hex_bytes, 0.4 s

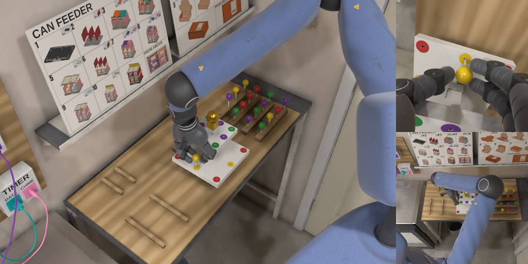R 3 951 834, 15 97 17, -90 7 42, 19, tips 0 -21 176, 15 20 178, -15 21 178. Base. Camera 1091, 1 71 70, 100 -1 0

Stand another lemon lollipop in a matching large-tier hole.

801808729800800800D048007DC80080082F80080082A800800800800
